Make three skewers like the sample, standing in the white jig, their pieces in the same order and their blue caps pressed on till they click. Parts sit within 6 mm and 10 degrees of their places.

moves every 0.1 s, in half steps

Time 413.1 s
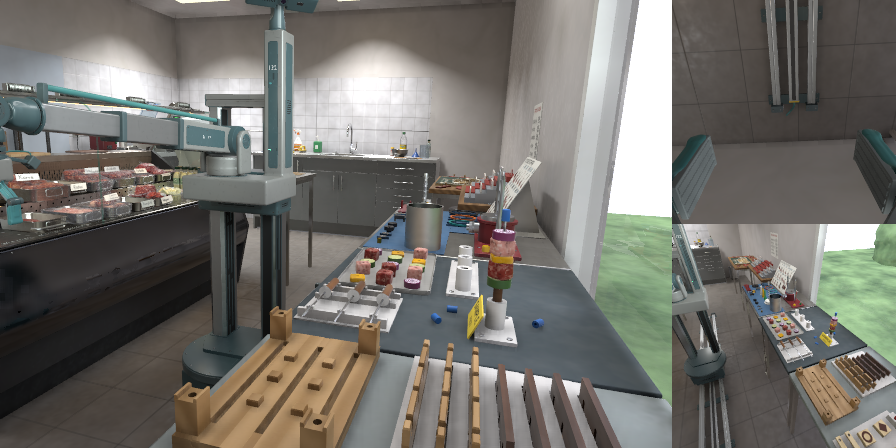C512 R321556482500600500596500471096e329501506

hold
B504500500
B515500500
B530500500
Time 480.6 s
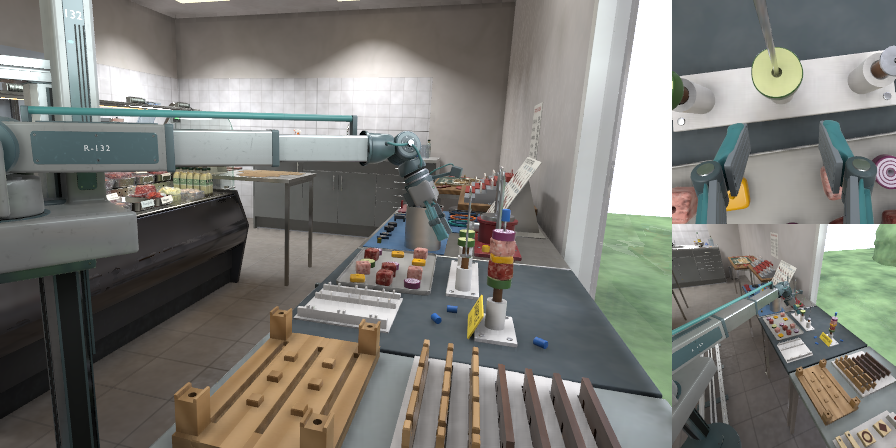C512 R564563521547587482463500407051e512514525

R403524531500548500500
R405526531500550500500
R405526531500552500500
R404526533500552502500
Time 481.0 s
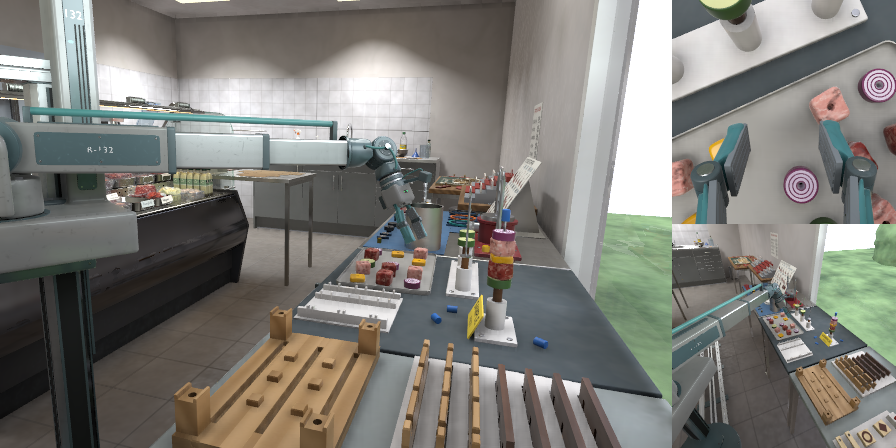C512 R546567527539587469437501423051e501518535

R404526533500550502500
R405524531500550502500
R407524531500548500500
R413522528500546500500
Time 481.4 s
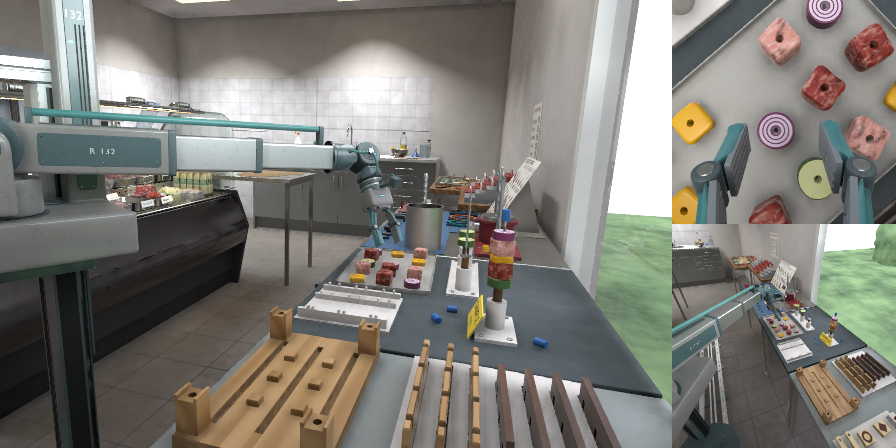C512 R530571533528587459417500444051e492521544

R430520524500538500500
R449514517500528502500
R470508510500516502500
hold
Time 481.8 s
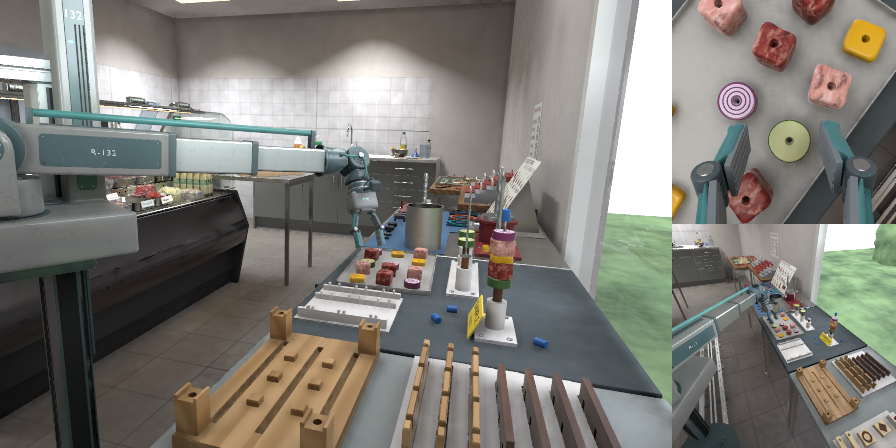C512 R521574536521587455409500459051e487523550

hold
hold
hold
R500514502
R500530502
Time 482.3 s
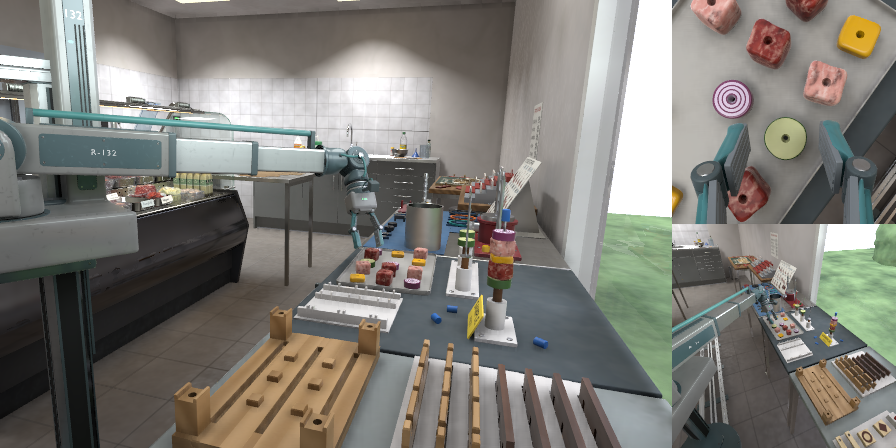C512 R520574536519587454408500461051e487524550

R500544502
R500550502
R500546500
R498538500
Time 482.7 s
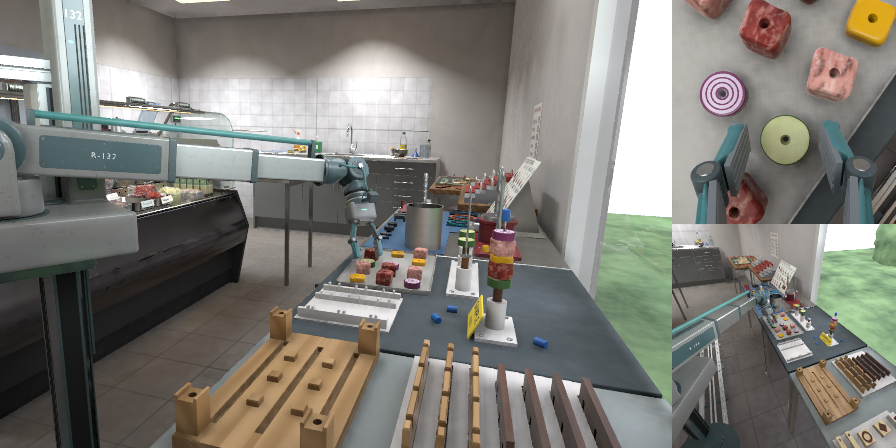C512 R520582536519587454408500461051e487530550

R498524500
hold
hold
R500500500500500500483
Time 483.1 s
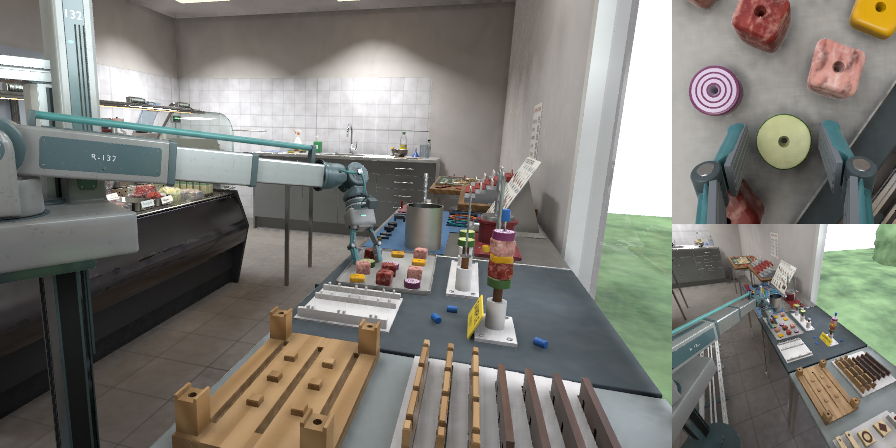C512 R520585536519587454408500461051e487533550

hold
hold
hold
hold
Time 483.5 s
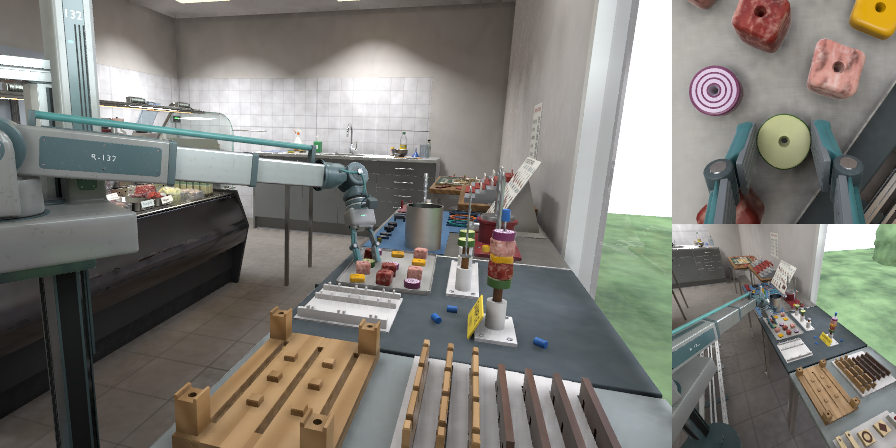C512 R520585536519587454408500461039e487533550

hold
hold
hold
R500478500
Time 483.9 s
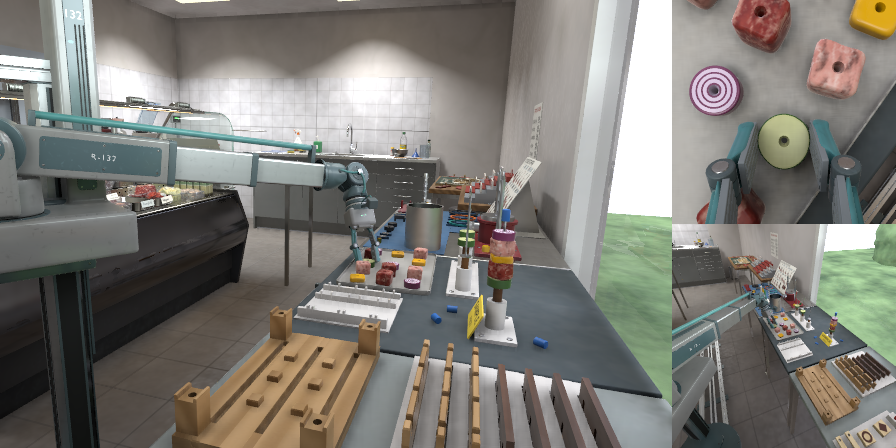C512 R520585536519587454408500461037e487533550

R502452498
R512420490500492500500
R524400475500482500500
R542394458500470500500
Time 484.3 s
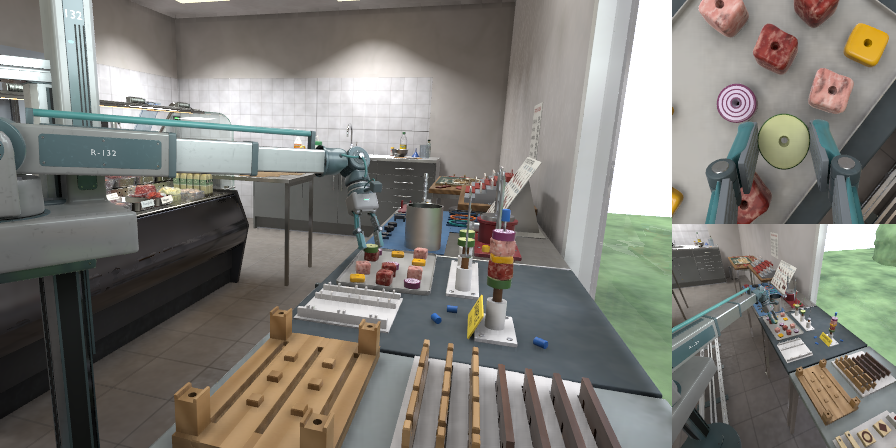C512 R522572534522587456411500455037e487524548

R554394445500462500500
R563398438500456500500
R566398435498454498500
R566400433498454498500
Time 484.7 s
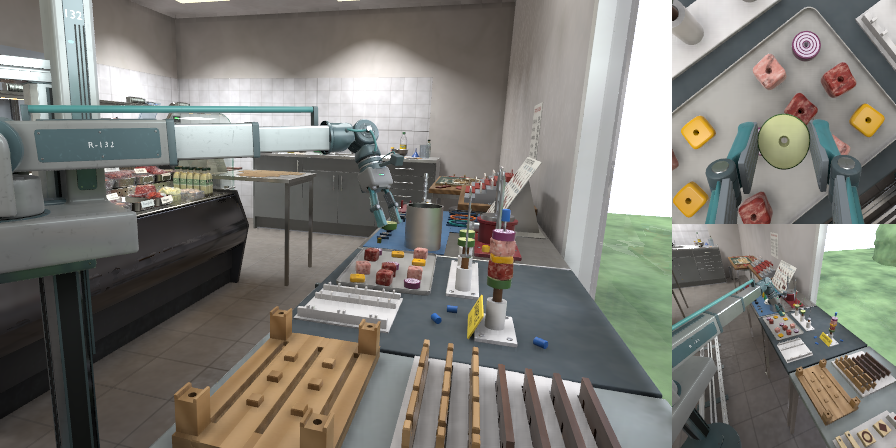C512 R532555524532587462424500435037e491508537

R566400433498454498500
R566400433500454500500
R566398435500452500500
R566400433500452500500
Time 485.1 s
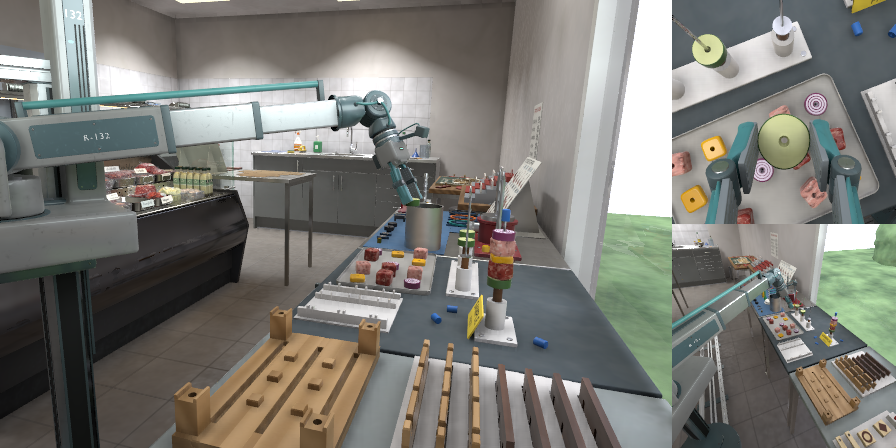C512 R542540514540587471441500419037e496494522

R568404431500454498500
R575426426500456498500
R584452421500462498500
R593484426500472500500
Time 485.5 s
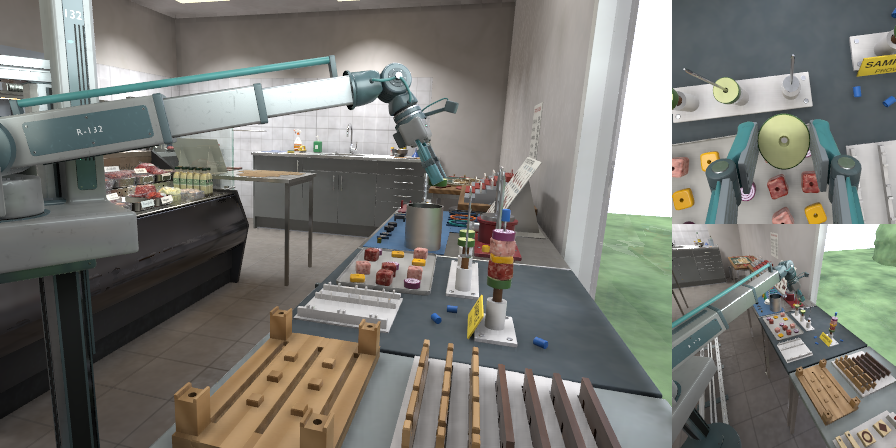C512 R554527502546587482464500407037e504482507

R596504437500482500500
R583514457
R562516473
R538510487
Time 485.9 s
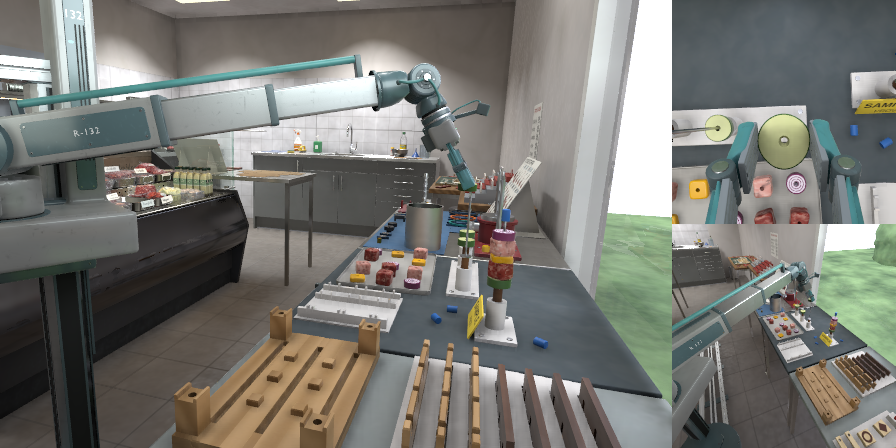C512 R568528494547587486471500404037e517483497

hold
hold
hold
hold
R500514500
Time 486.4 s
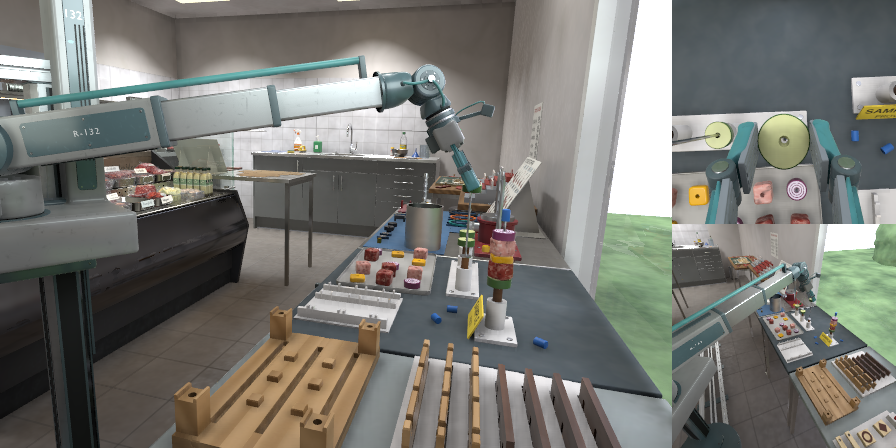C512 R570529493548587486471500404037e519483497

R498530500
R500554500
R500572500
R500592500
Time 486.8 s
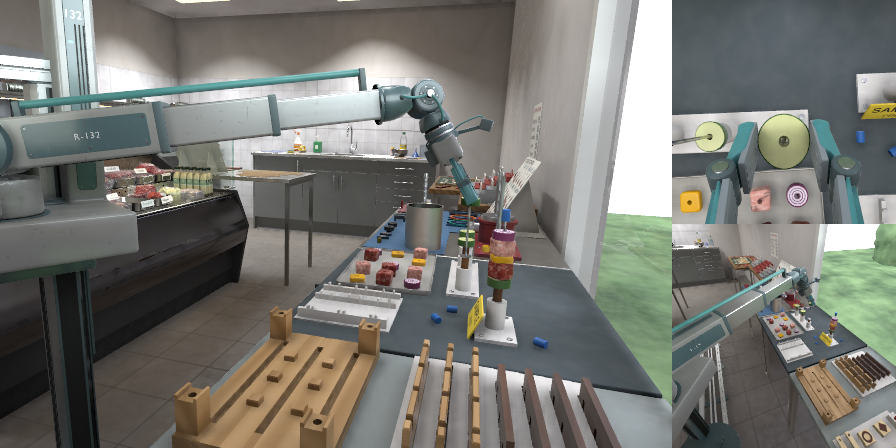C512 R570538493547587486471500404037e519490497

R500606500
R498614500
R500610500
R500590500
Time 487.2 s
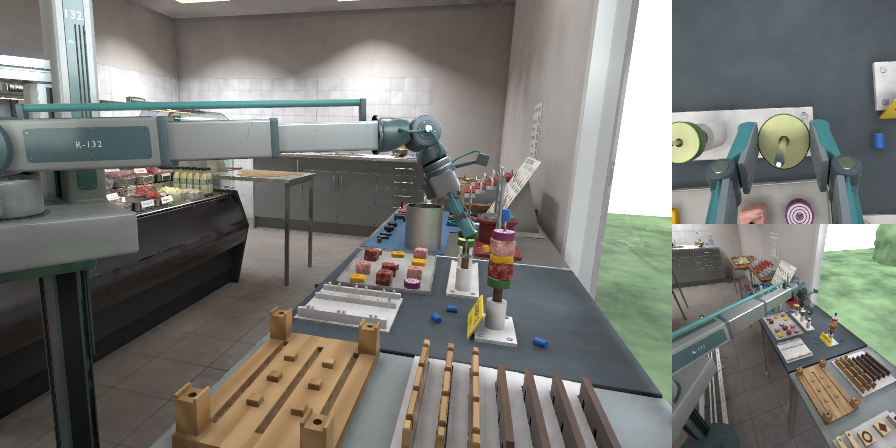C512 R570556493548587486471500404037e519506497

R500568500500500500513
R498538500
hold
hold
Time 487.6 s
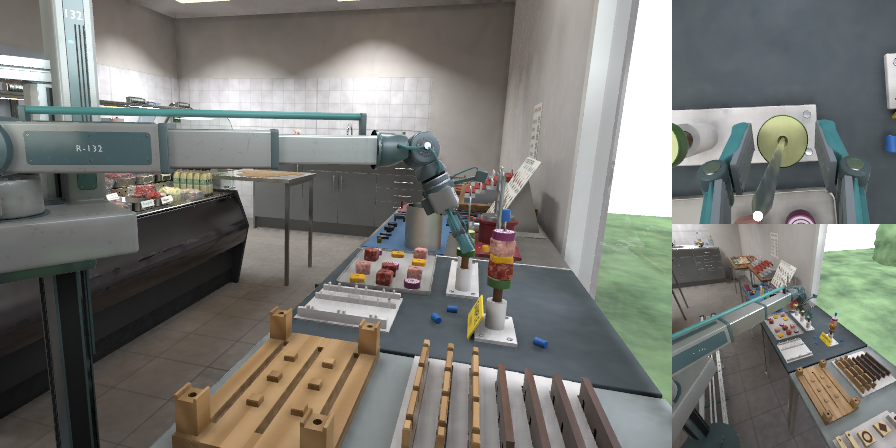C512 R570562493548587486471500404046e518513497

hold
hold
hold
R500500500
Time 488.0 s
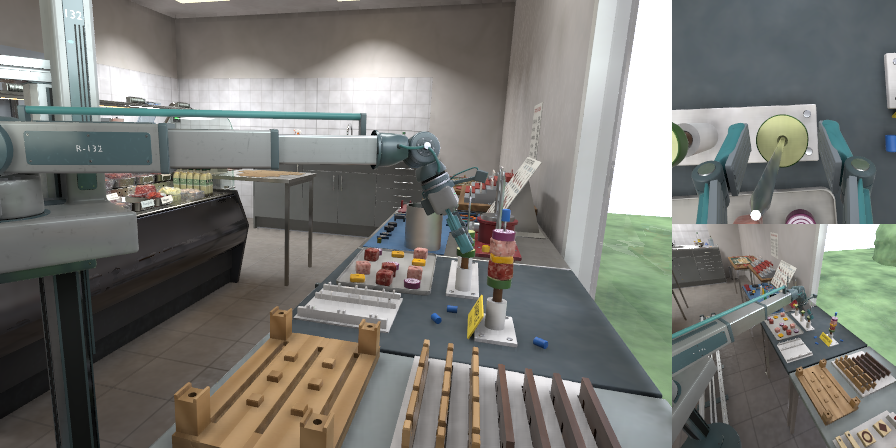C512 R570562493548587486471500404051e518513497

hold
hold
hold
hold
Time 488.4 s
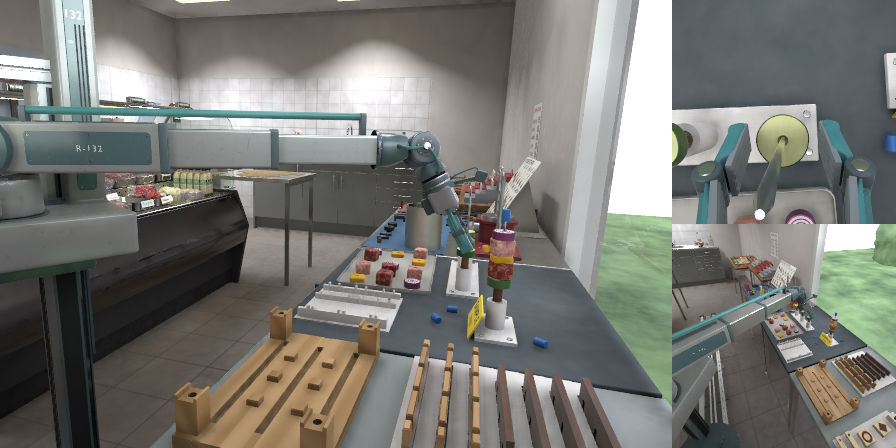C512 R570562493548587486471500404051e518513497

hold
hold
hold
hold
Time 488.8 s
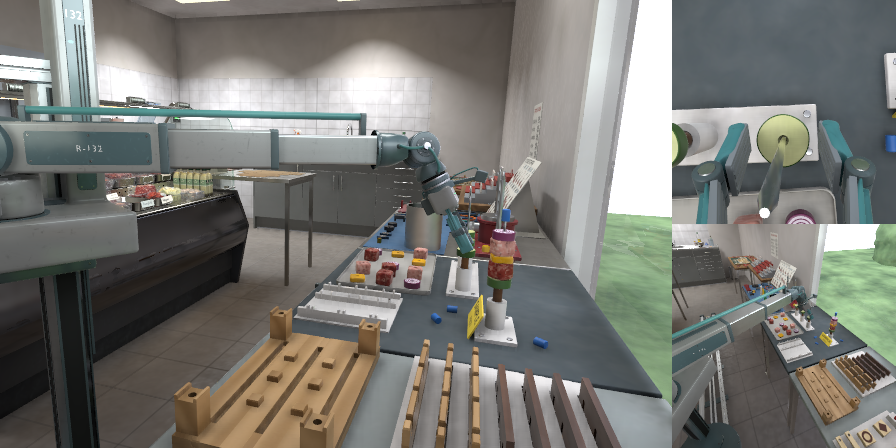C512 R570562493548587486471500404051e518513497

hold
hold
hold
hold
R479498507
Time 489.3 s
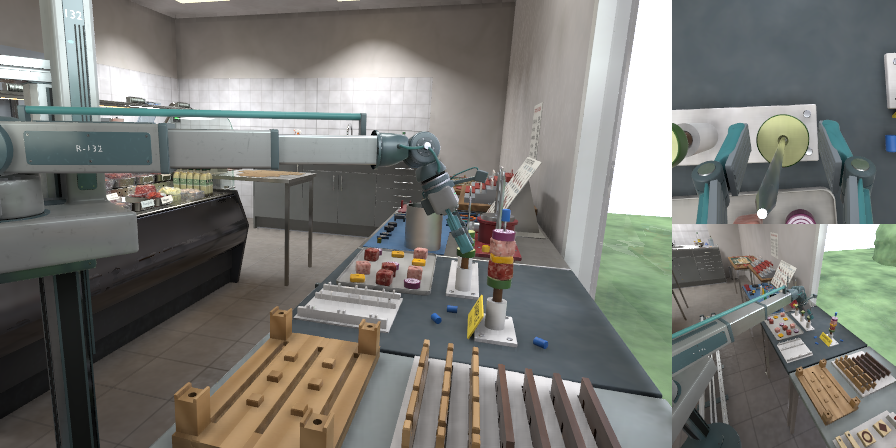C512 R570562493548587486471500404051e518513497

R455496518500500500495
R427498542500502500500
R412502564500504500500
R409512586500506500500
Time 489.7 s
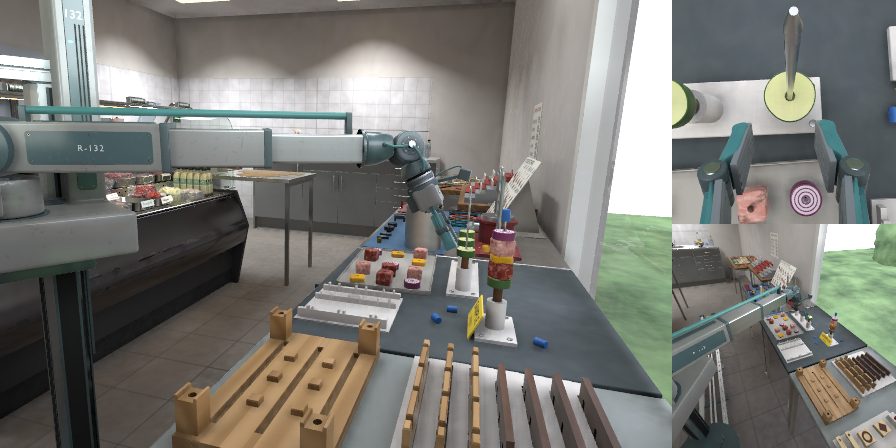C512 R562562497547587486470500404046e509513502

R413518599500508500500
R420522608500510500500
R422524610500512500500
R421524612500512500500
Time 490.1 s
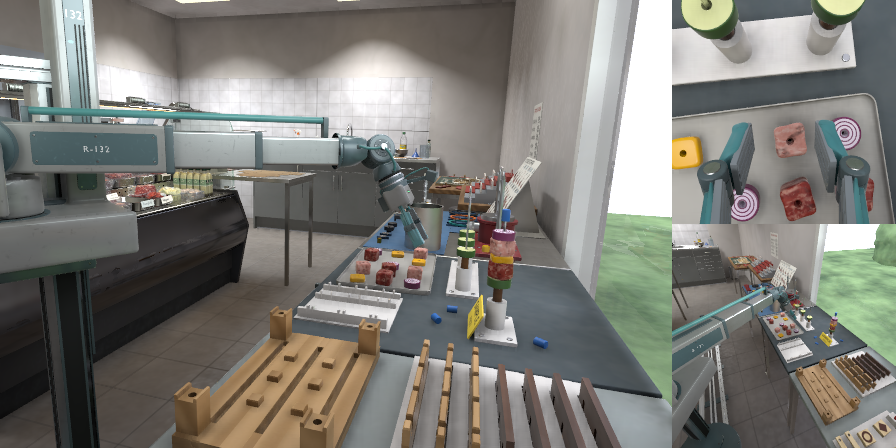C512 R547565516547587483465500406046e496516518

R421524612500512500500
R421524612500510500500
R424524610500510500500
R426522607500510500500
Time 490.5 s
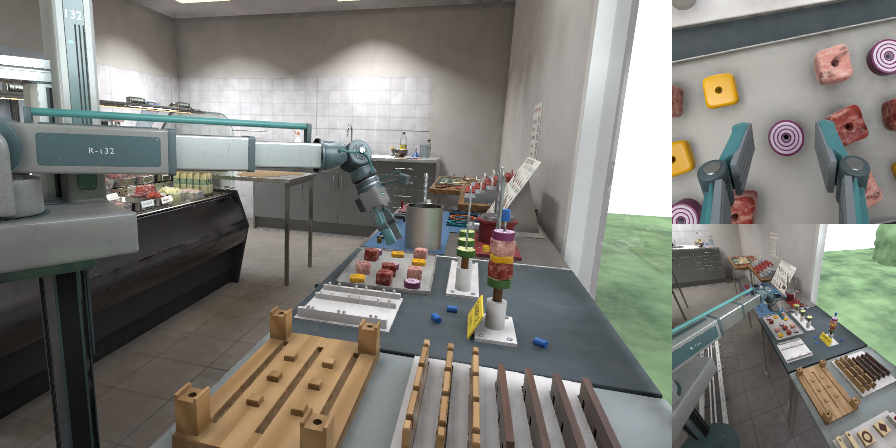C512 R534569534546586480459500409046e485520535

R432522597500510502500
R444518579
R460514557
R477508533500502500500
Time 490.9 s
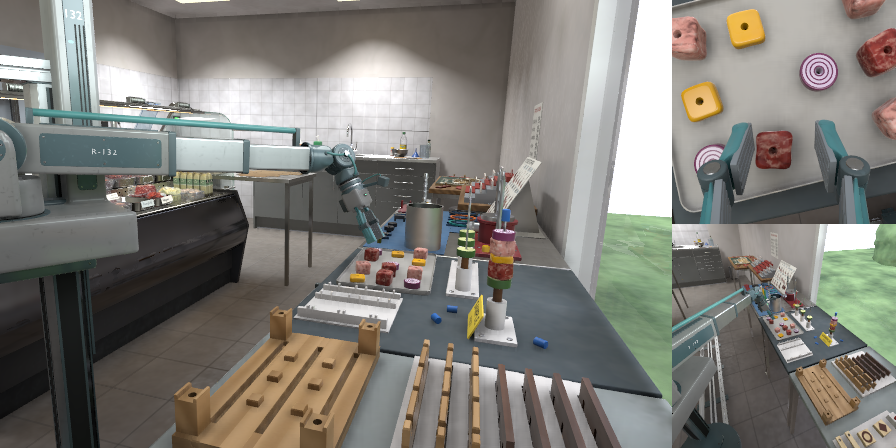C512 R525572547545587477455500411046e477522548

hold
hold
hold
hold
R501512504500506500500
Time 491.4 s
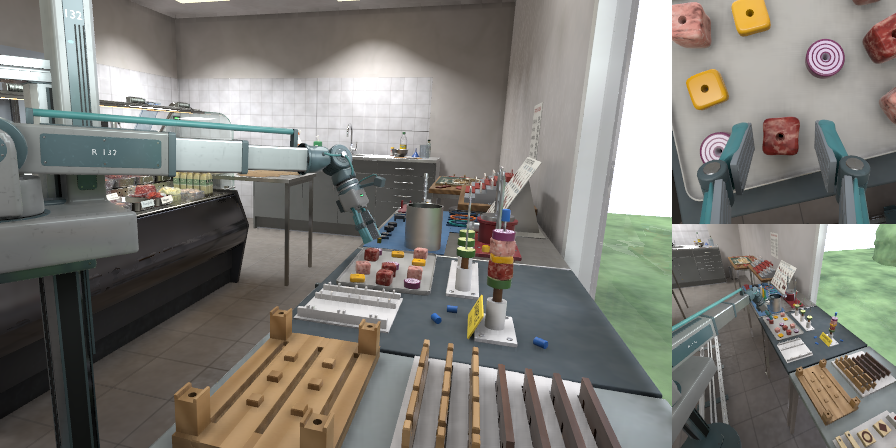C512 R523573550545587477455500411046e476523550

R505524507500510500500
R505540507500510500500
R503548505
R500548500
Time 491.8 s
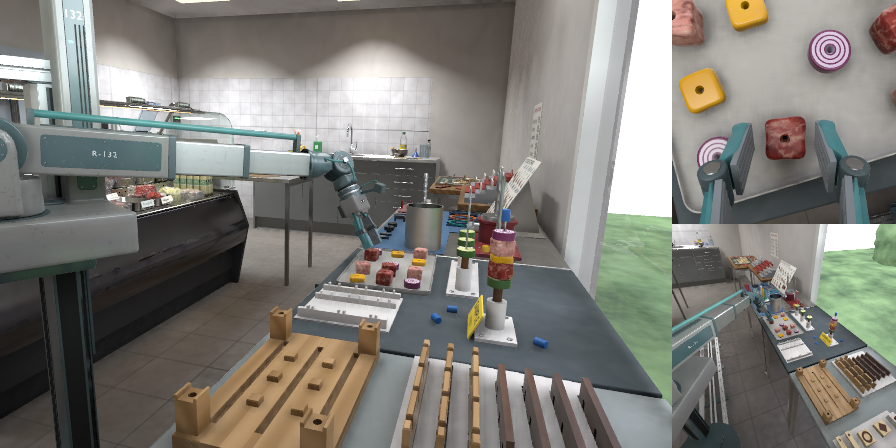C512 R523577551544587475451500413046e477527552

R500542500
R500526500
hold
hold
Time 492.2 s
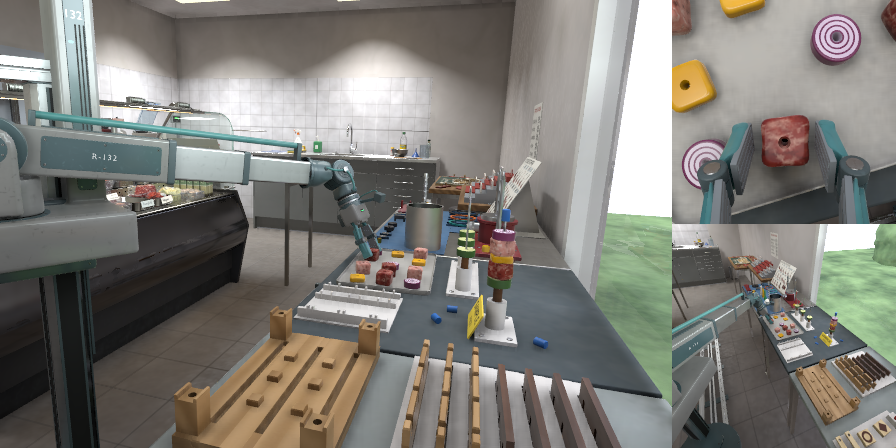C512 R523583551543587475450500413046e477532552

R500500500500500500482
R500500500
hold
hold
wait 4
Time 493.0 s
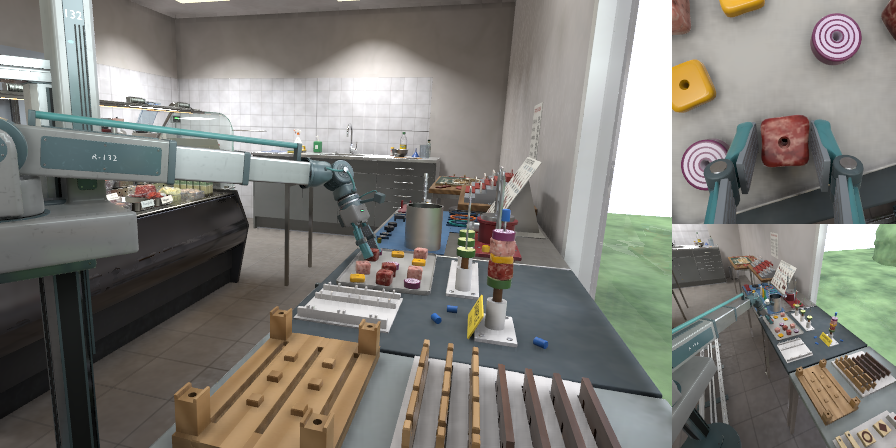C512 R523584551543587475450500413034e477532552

hold
hold
hold
hold
R500476500
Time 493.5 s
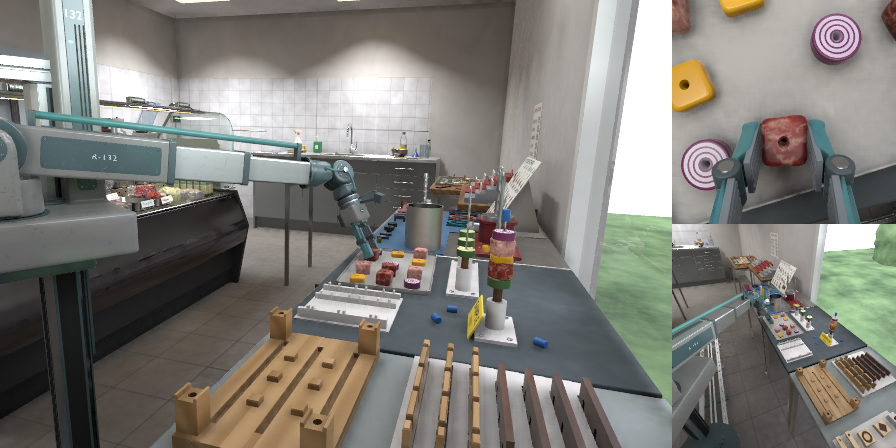C512 R523584551543587475450500413032e477532552

R502450500
R512416500500498500500
R524394499500496500500
R541382498500492500500
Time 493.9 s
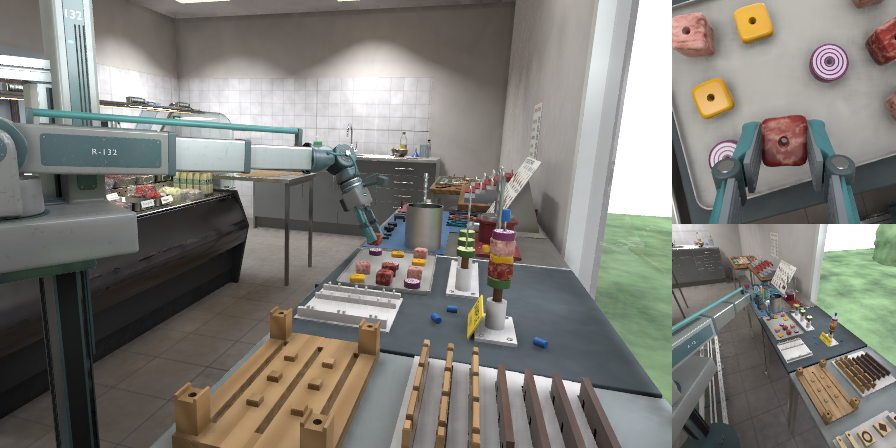C512 R525570551544587476451500413032e479522552

R553378497500488500500
R561378497500486500500
R565378495500484500500
R565378497500484500500
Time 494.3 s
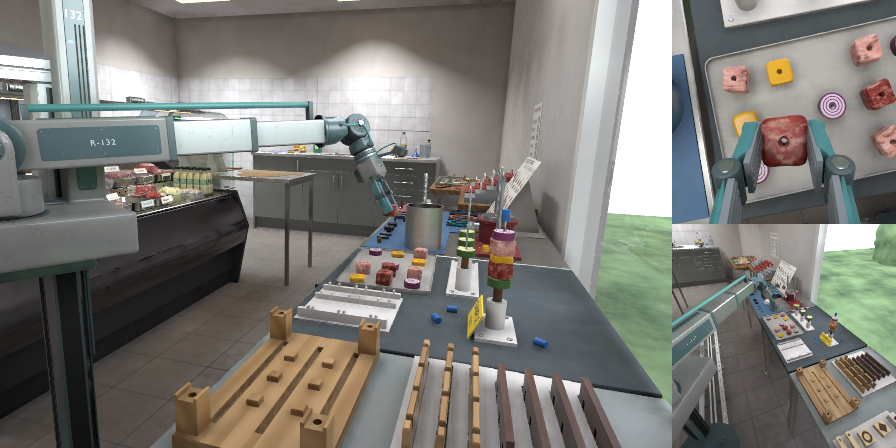C512 R535550551545587479459500409032e487504550

R567378495500484500500
R574382494500486498500
R580390493500486498500
R595412487500488500500
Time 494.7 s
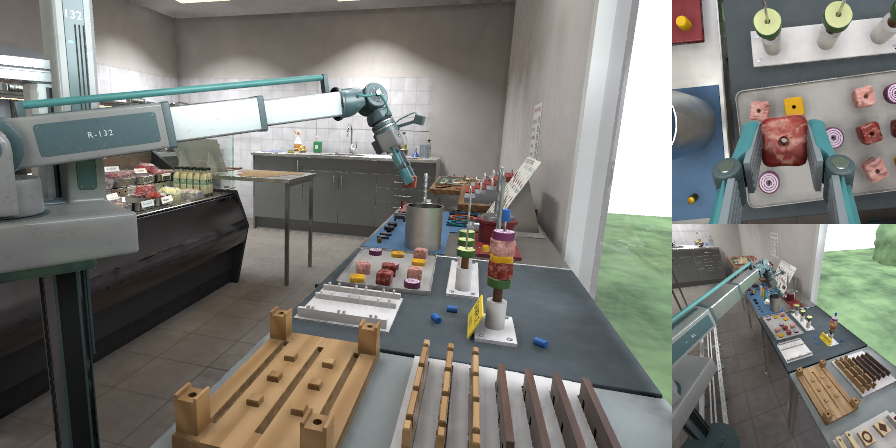C512 R546533550547587483465500406032e497487548

R612436480500490500500
R625466473500492500500
R631488470
R626504469
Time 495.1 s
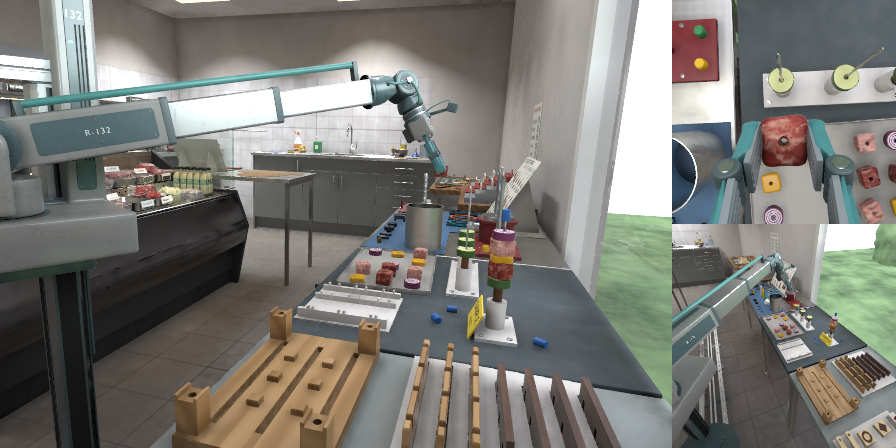C512 R568525545547587485470500404032e516480545

R617514470
R594516475
R570514480
R540508488
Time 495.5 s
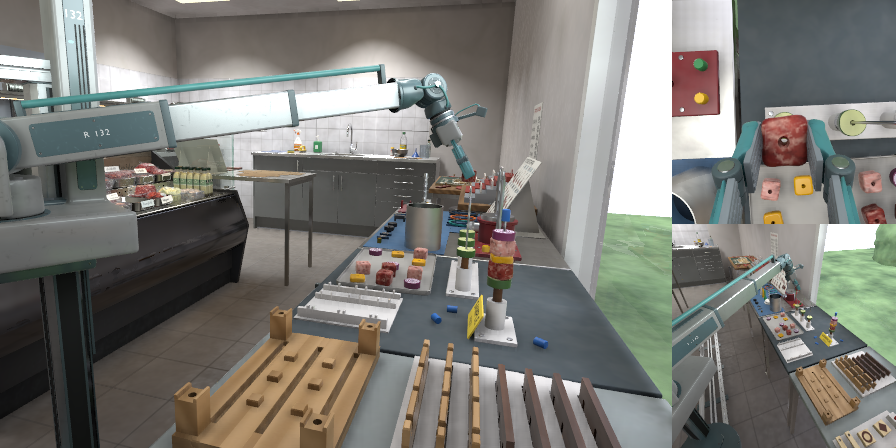C512 R582527542547587485470500404032e532481541

hold
hold
hold
hold
R500514500
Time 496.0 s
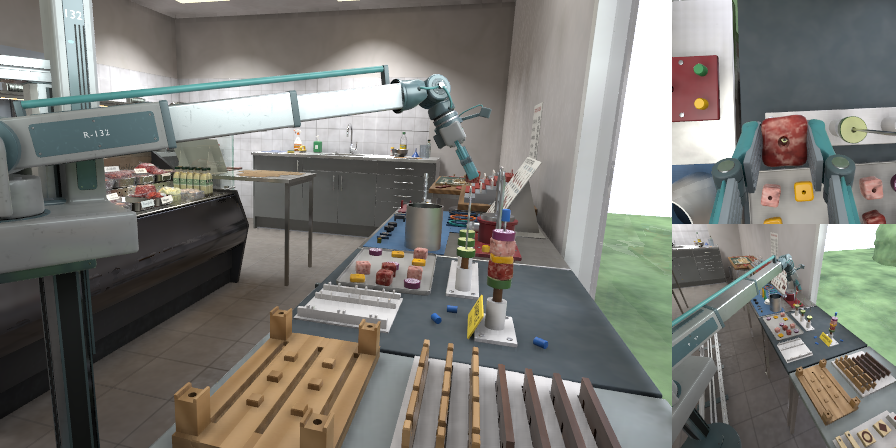C512 R585527541548587485471500404032e534482540

R500530502500498500500
R500546502
R498558502
R498576500
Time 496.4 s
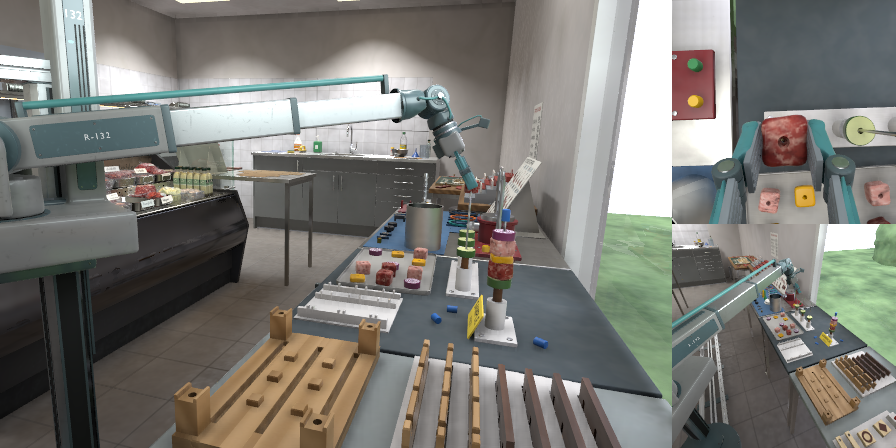C512 R584535541548587486471500404032e534488540

R498594500
R500610500
R500608500
R500592500
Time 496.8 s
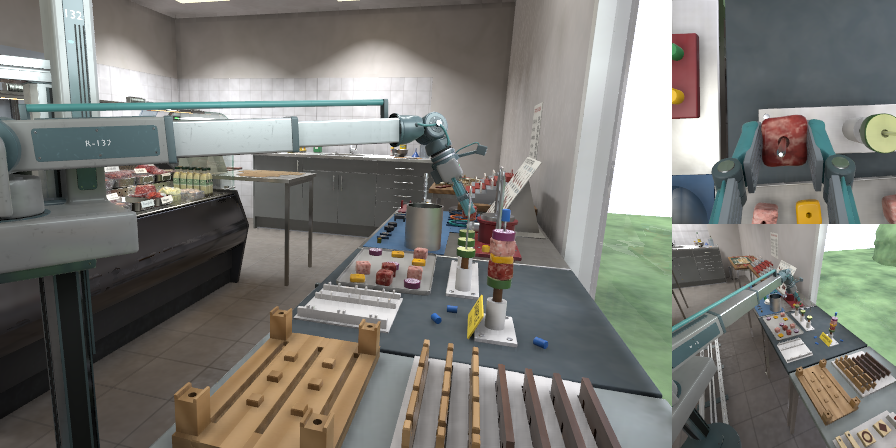C512 R584552541548587486471500404032e534502540

R500570500500500500513
R500540500
R500520500
hold
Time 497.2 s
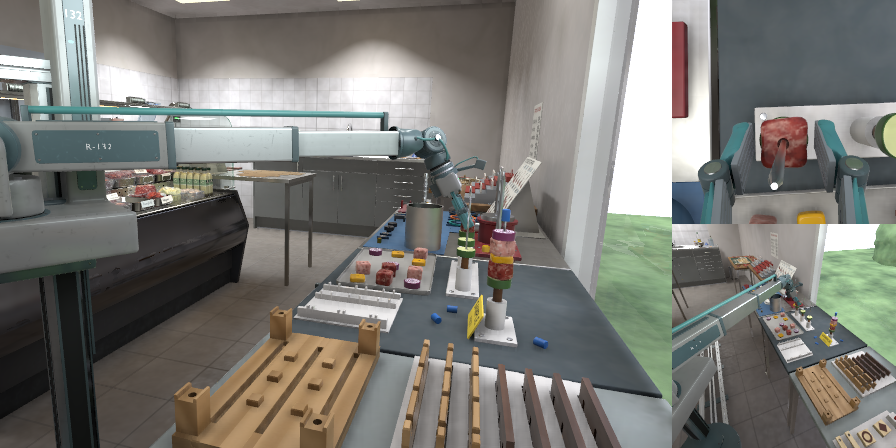C512 R584559541548587486471500404045e534510540

hold
hold
hold
R475496507
R449492515
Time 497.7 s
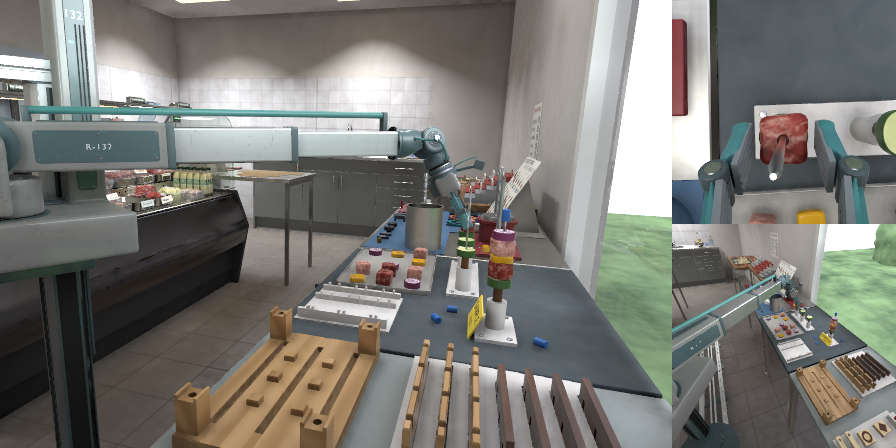C512 R583559542548587486471500404045e533511540

R413488526
R389488529
R376500509500496500500
R374514480500492500500
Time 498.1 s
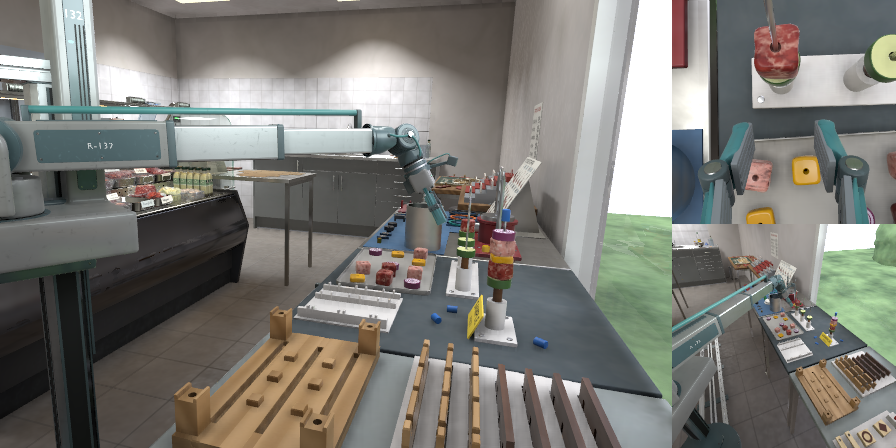C512 R565558545548587486472500404045e517509543

R382530447500486500500
R394540422500482500500
R402546409500480500500
R404548408500480500500
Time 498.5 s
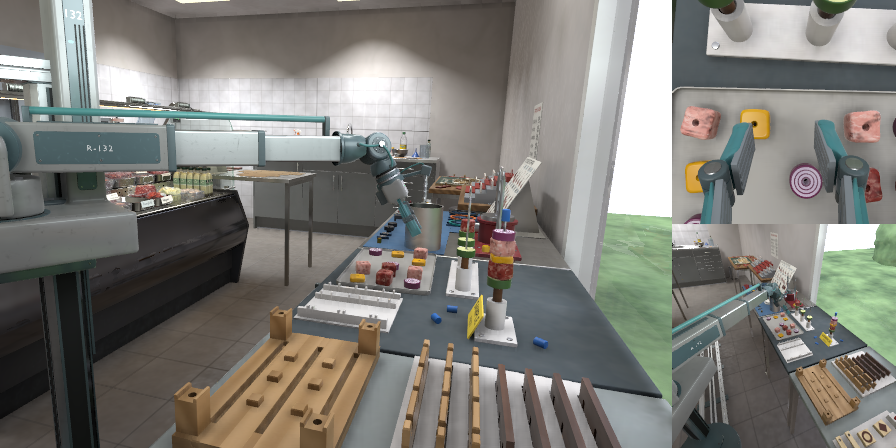C512 R547564533549586491482500402045e498514531

R408548410500480500500
R415546415500482500500
R431536432500486500500
R449526448500490502500
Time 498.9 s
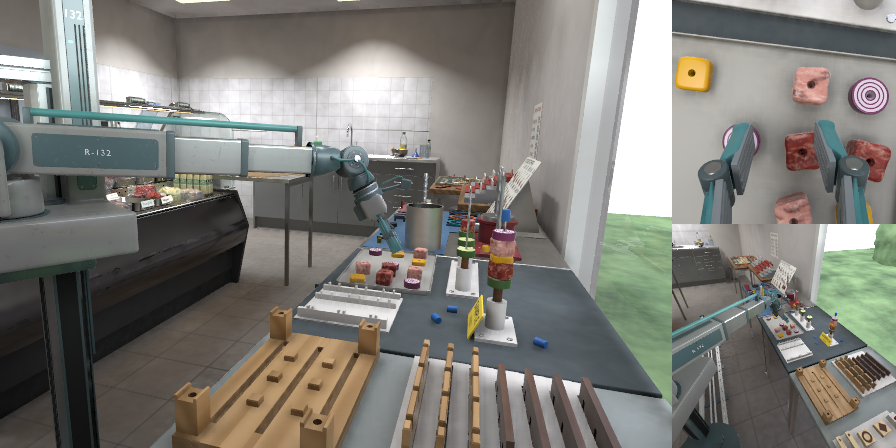C512 R534571519550586496492500400045e482521515

R470516471500494502500
hold
R497502495
hold
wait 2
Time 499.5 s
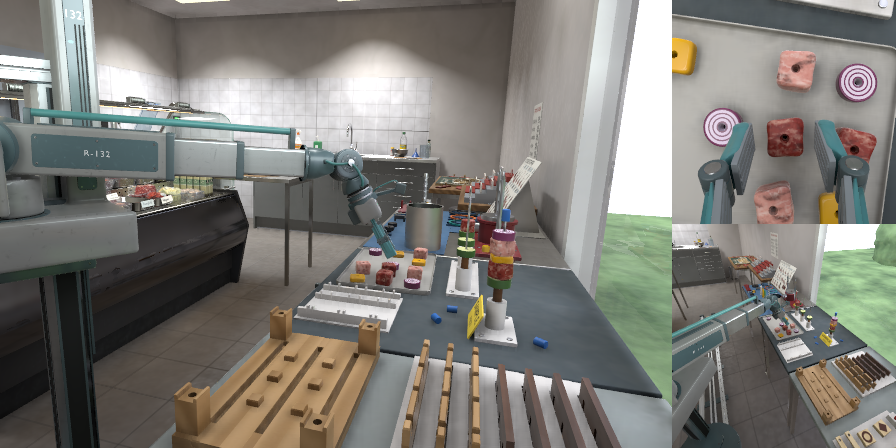C512 R531573517550587497494500400045e479522511

R500514500
R500530500500502500500
R500544500
R500548502500504500500
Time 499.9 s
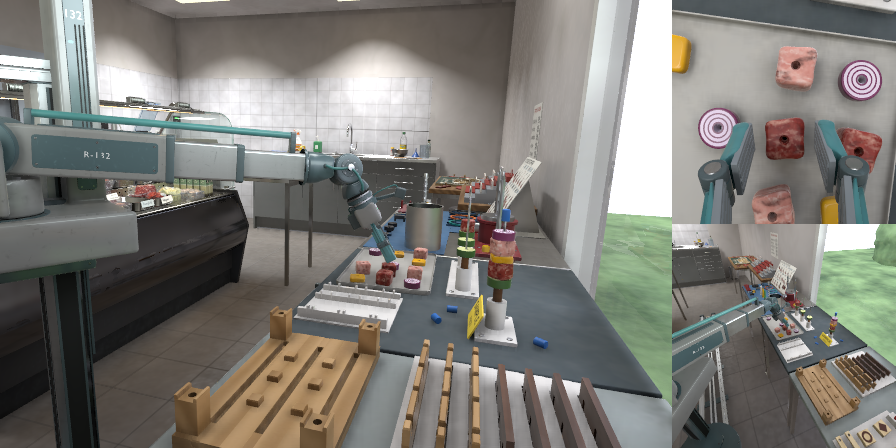C512 R531577517550587497493500400045e479526511

R498546500
R500536500
R500524500
hold
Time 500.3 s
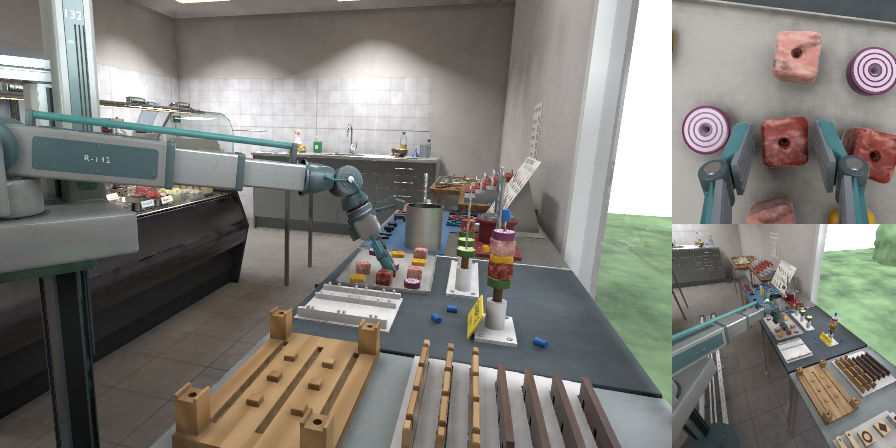C512 R531583517550587496492500400045e479531511

hold
R500500500500500500482
hold
hold
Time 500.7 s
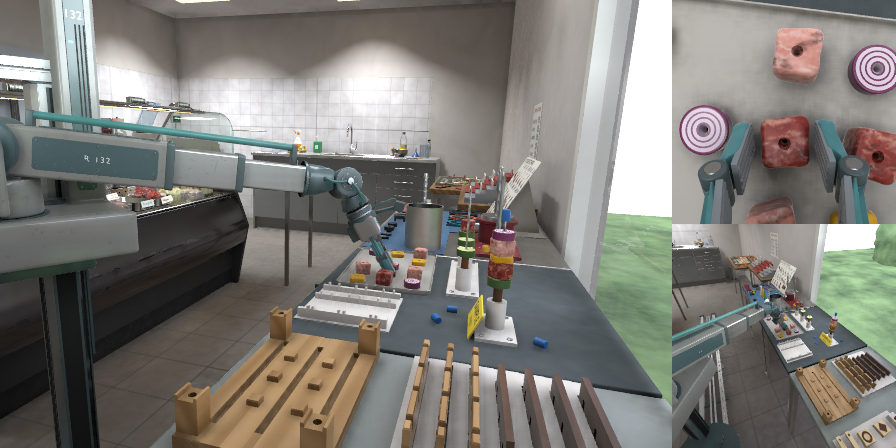C512 R531584517550587496492500400045e479532511

hold
hold
hold
hold
hold
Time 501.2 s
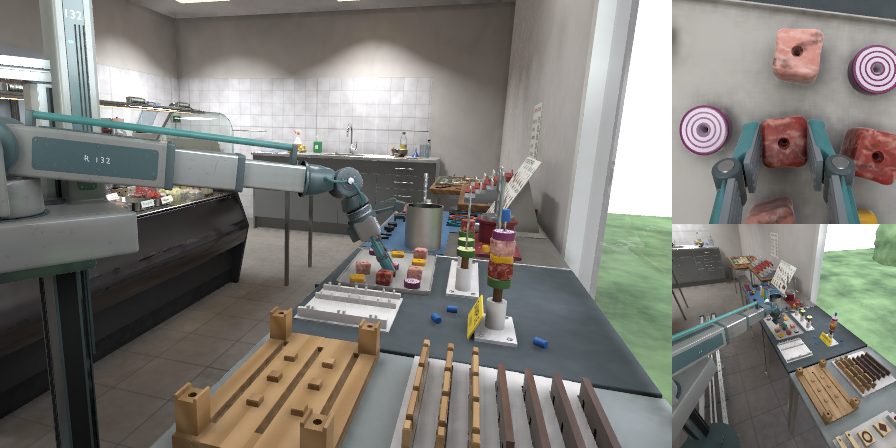C512 R531584517550587496492500400032e479532511

R500476500
R500448500
R508412503500504500500
R515386508500506500500
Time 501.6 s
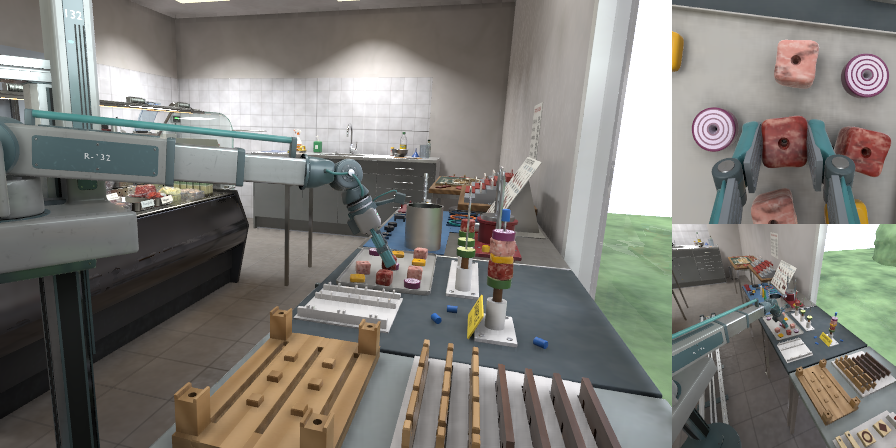C512 R531579517550587496492500400032e479526512

R526370514500510500500
R534364517500512500500
R538364518500514500500
R540364520500516500500
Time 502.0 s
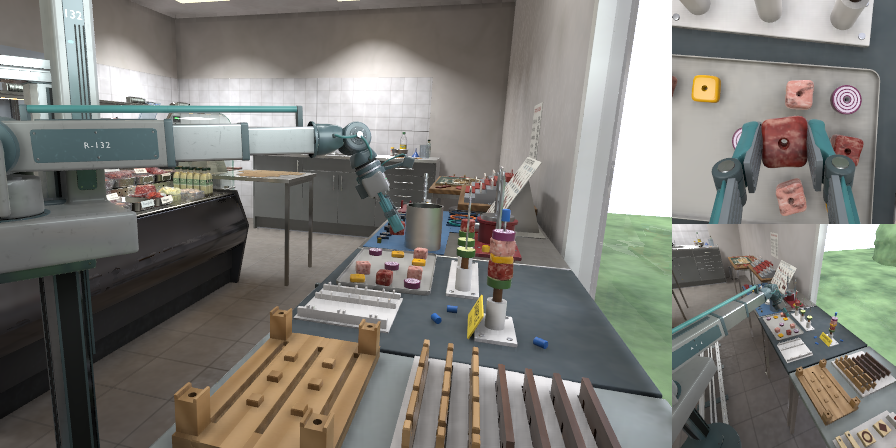C512 R536555519549587493485500401031e484507515

R540364520500516500500
R544366520500516498500
R561378515500514498500
R584398506500512500500
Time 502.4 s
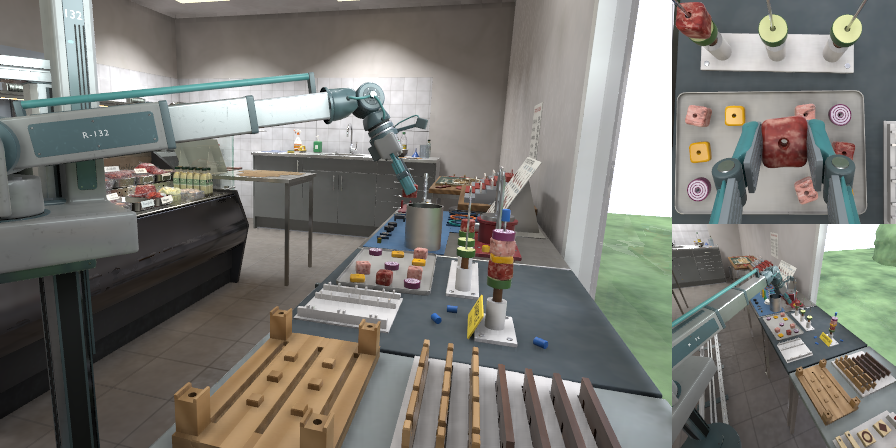C512 R543533522549587488476500403031e493488521

R610434495500510500500
R627468486
R630496478500504500500
R623510473
